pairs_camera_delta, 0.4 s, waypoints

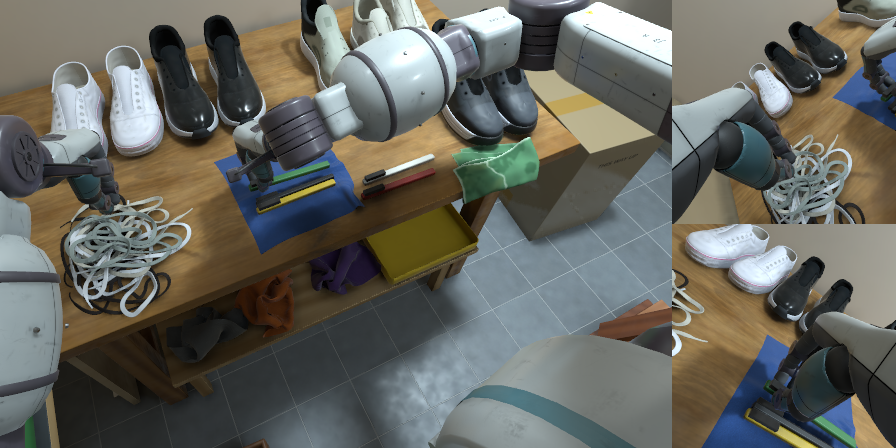R -145 -87 868, -6 53 85, -50 -75 43, 6, tips 22 44 153, 30 71 154, 6 70 154. L -351 -36 691, -1 57 82, 21 81 -55, 0, tips 21 -51 153, 30 -66 155, 6 -66 154. Base. Camera 1495, 1 -56 -83

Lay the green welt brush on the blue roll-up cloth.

R: position x=-1 y=+8 z=+16 rotation rx=+0.5 ry=+1.6 rz=+0.5 grip=-6 thumb thumb_x=+0 thumb_y=+13 thumb_z=-4 index index_x=+0 index_y=-7 index_z=-2 middle middle_x=+0 middle_y=-8 middle_z=-4 | L: position x=+0 y=+0 z=+0 thumb thumb_x=+0 thumb_y=-2 thumb_z=+0 index index_x=-1 index_y=+4 index_z=-1 middle middle_x=+0 middle_y=+0 middle_z=+0
